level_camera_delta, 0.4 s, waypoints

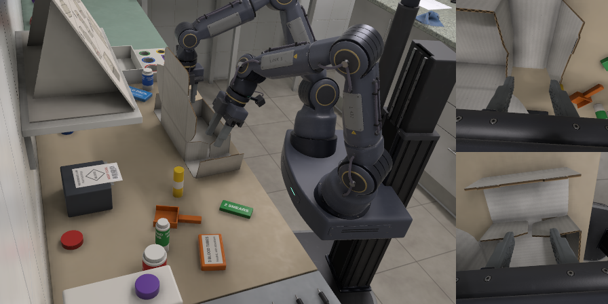R -67 745 1296, 1 100 0, 92 -1 40, 51. L 38 715 1048, -38 91 -18, 42 -1 -91, 51. Base. Camera 826, 6 59 81, 99 -11 0

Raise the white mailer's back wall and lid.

R500508500501500499501 L518502465520501456501 B500500500
